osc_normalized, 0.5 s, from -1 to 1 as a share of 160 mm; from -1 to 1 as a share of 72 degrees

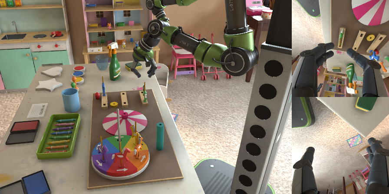R 650 -240 176, 2 0 -100, 100 0 2, 126, tips 0 -75 146, 12 74 147, -12 74 147. L 395 227 191, 16 -24 -96, 63 77 -9, 31, tips 0 25 145, 12 -23 147, -12 -24 147. Base. Camera -336 1076 707, 56 -66 -50, -76 -65 0

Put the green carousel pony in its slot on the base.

[0.000, 0.000, 0.000, 0.000, 0.000, 0.000, -1.00, 0.000, 0.000, 0.000, 0.000, 0.000, 0.000, 0.000, 0.000, 0.000, 0.063, -0.074, -0.499, -0.018, -0.017, -0.010, 0.51, 0.000, 0.000, 0.000, 0.000, 0.000, 0.000, 0.000, 0.000, 0.000, 0.000, 0.000, 0.000]
